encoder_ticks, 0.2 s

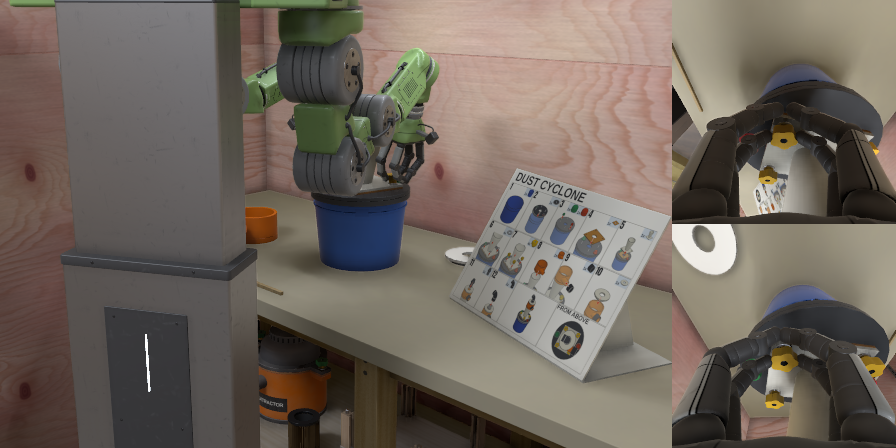R joints 8 13 84 13 59 -132 -104, 607 -226 207, 11 17 -98, -85 53 0, 0, tips 19 -9 141, 18 2 139, -18 20 146, -18 -20 146. L joints -19 46 44 15 63 -136 -136, 618 -43 207, -10 -18 -98, 87 -49 0, 2, tips 18 10 143, 18 -8 142, -18 -20 146, -18 21 146. Torso joints 685. Base. Camera -1178 -579 594, 93 26 -27, 27 -96 0
2140,2196,3006,2194,2722,548,860,0,19,-9,141,18,2,139,-18,20,146,-18,-20,146,1831,2570,2553,2214,2766,505,501,2,18,10,143,18,-8,142,-18,-20,146,-18,21,146,685,0,0,2048

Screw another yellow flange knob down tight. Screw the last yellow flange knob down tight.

2138,2180,3025,2194,2711,557,900,27,19,-28,147,18,27,146,-18,25,146,-18,-25,146,1829,2584,2536,2216,2765,499,460,28,18,27,146,18,-26,146,-18,-26,146,-18,26,146,685,0,0,2048
